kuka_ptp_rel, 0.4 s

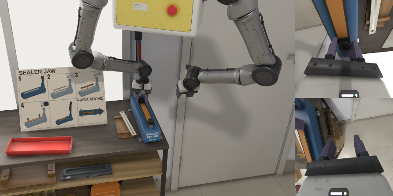R joints 12 34 -77 104 -13 -51 -120, 298 -79 172, 51 28 -81, 49 -87 0, 53. L joints 6 24 -55 89 19 -73 57, 296 135 105, 1 0 -100, -11 99 0, 36. Torso joints 692. Base. Camera -1198 -265 979, 85 21 -49, 26 -97 3

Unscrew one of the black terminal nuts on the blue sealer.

R: PTP_REL {A1 0.05, A2 -0.03, A3 0.01, A4 -0.04, A5 0.03, A6 0.02, A7 -0.02}
L: PTP_REL {A1 9.99, A2 4.19, A3 -15.78, A4 -0.26, A5 6.86, A6 4.32, A7 -38.78}
